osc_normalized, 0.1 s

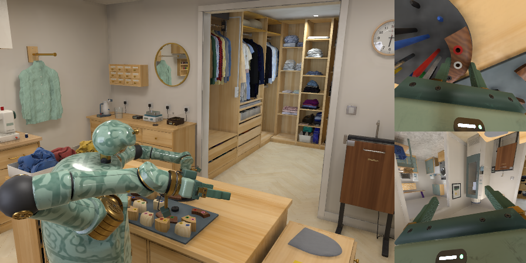R 400 -354 1296, 96 6 -29, -12 97 -21, 110. L 478 488 901, 1 1 -100, 3 -100 -1, 42. Base. Camera 151 -1141 1671, 23 95 -23, 97 -23 1

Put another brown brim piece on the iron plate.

[0.000, 0.000, 0.000, 0.000, 0.000, 0.000, -1.00, 0.000, -0.002, -0.012, -0.002, -0.008, 0.002, 0.44, 0.000, 0.000, 0.000]
